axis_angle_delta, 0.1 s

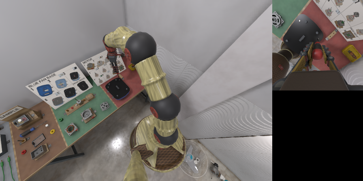R 676 153 1054, 0 0 -100, 94 -35 0, 28. Camera 42 172 1704, 47 -16 -87, -32 -95 0

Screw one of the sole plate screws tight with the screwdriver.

position: -0.1 -0.1 0.0; rotation: -0.01 -0.01 1.00 31.5; gripper: 0.0
